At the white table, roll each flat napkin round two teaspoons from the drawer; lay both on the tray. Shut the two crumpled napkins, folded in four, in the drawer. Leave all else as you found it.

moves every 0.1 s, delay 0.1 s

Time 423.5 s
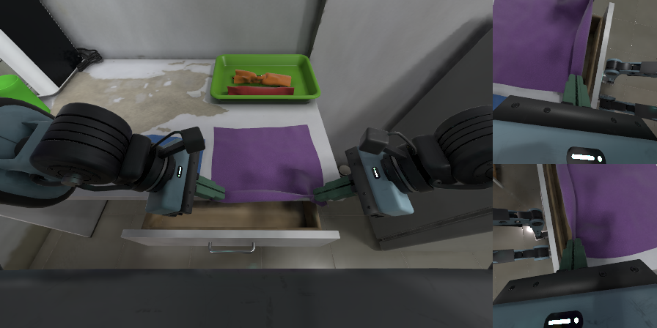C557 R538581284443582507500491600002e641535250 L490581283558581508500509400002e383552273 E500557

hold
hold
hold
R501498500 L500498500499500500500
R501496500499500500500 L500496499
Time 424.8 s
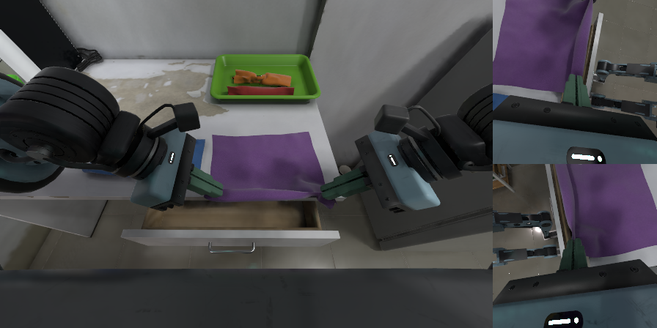C557 R538571282443582500500501600002e640531252 L490571282557582499500499400002e384546276 E500557

R500484502495500500500 L500484502495500500500
R500486502496500500500e496492505 L501485502495500500500
R500488502497500500500e498492503 L501488502496500500500
R500489502497500500500 L500490502497500500500
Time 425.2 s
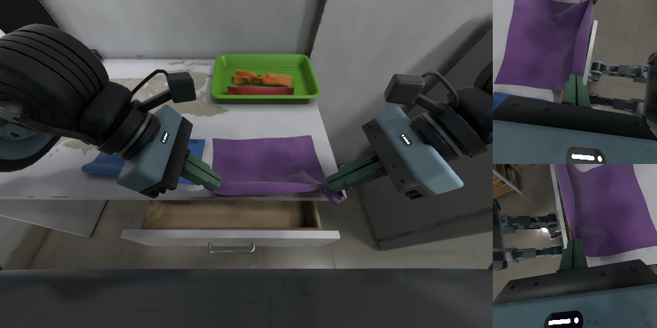C557 R538564283443582494500507600002e639528253 L490564283557582493500492400002e385543277 E500557

R500493502 L500493501498500500500
R500496501498499500500 L500495501
R500498500
R500499500500500500500
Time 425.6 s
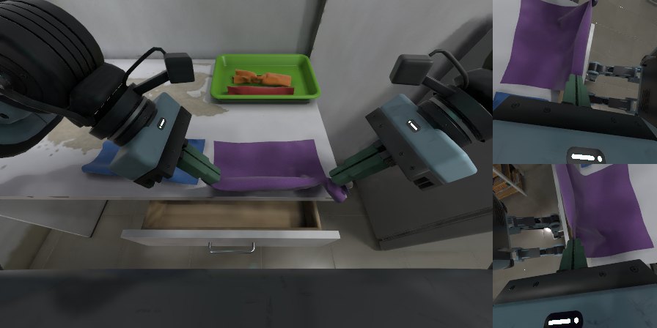C557 R538561283443581491500511599002e638527255 L490561283557581491500490401002e386542278 E500557

hold
hold
hold
R500501502 L500501502499499500500
R500501504499499500500 L500501504
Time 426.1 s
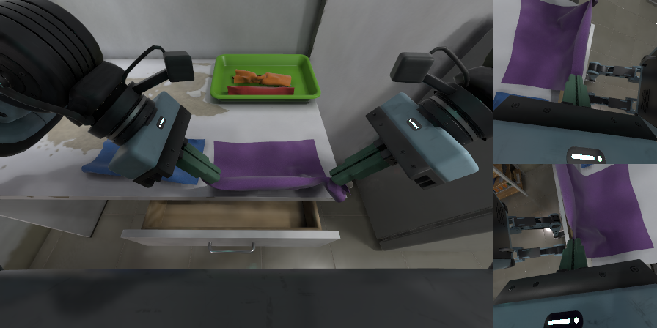C557 R538561283443581491500510599002e638527255 L490561283557581491500490401002e386542278 E500557

R500502507498498500500 L499502507499498500500
R500503510498498500500 L499503510498497500500
R500504513499498500500 L500504513497497500500
R500505515498498500500 L500505514497498500500
